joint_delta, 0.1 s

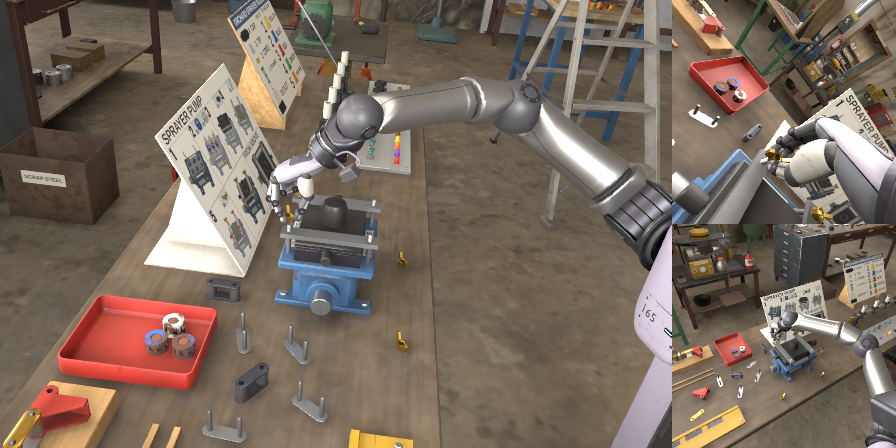R joints 130 36 44 65 -77 -58 41, 652 -272 175, 0 0 -100, 95 -32 0, 8, tips 12 28 104, 20 48 105, 5 50 105, -8 37 46. Torso joints 697. Base. Camera 806 553 677, -23 -82 -52, -97 22 8

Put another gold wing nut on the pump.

R500501498504497504504492t502514495i498492497m500493497r500500500 B500500500
